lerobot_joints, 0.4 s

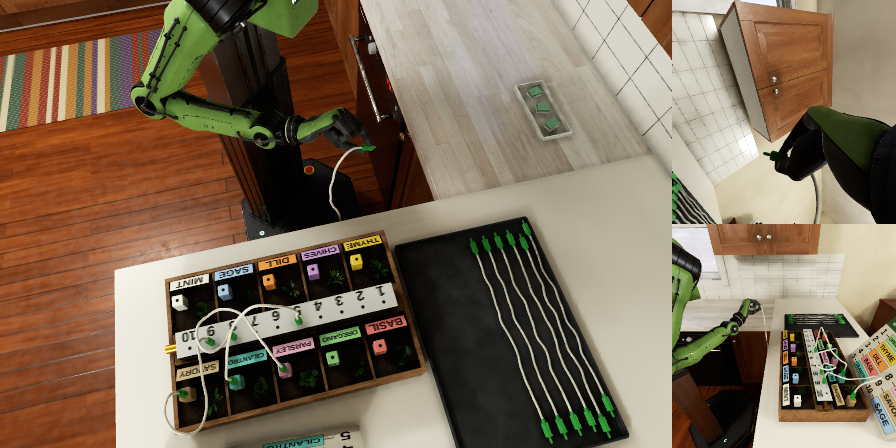R joints -41 17 137 12 -16, 372 -161 1169, 96 -5 -29, 28 48 83, 0, tips 15 37 124, 16 59 125, 7 45 63, -10 43 55. Torso joints 874. Base. Camera 624 -650 1934, -24 36 -90, 85 52 -2
{"j1.pos": -41.0, "j2.pos": 17.0, "j3.pos": 136.8, "j4.pos": 11.6, "j5.pos": -16.1, "grip.pos": 0, "thumb_x.pos": 14.7, "thumb_y.pos": 36.7, "thumb_z.pos": 123.5, "index_x.pos": 15.8, "index_y.pos": 59.0, "index_z.pos": 124.6, "middle_x.pos": 6.8, "middle_y.pos": 44.9, "middle_z.pos": 63.0, "ring_x.pos": -10.1, "ring_y.pos": 42.8, "ring_z.pos": 55.2, "t1.pos": 873.6, "forward.pos": 0.0, "left.pos": 0.0, "turn_left.pos": 0.0}

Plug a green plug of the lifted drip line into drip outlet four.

{"j1.pos": -41.0, "j2.pos": 17.1, "j3.pos": 136.9, "j4.pos": 11.5, "j5.pos": -16.1, "grip.pos": 0, "thumb_x.pos": 15.4, "thumb_y.pos": 52.7, "thumb_z.pos": 117.5, "index_x.pos": 18.5, "index_y.pos": 43.6, "index_z.pos": 118.2, "middle_x.pos": 6.7, "middle_y.pos": 45.0, "middle_z.pos": 62.9, "ring_x.pos": -10.1, "ring_y.pos": 42.8, "ring_z.pos": 55.2, "t1.pos": 873.6, "forward.pos": 0.0, "left.pos": 0.0, "turn_left.pos": 0.1}
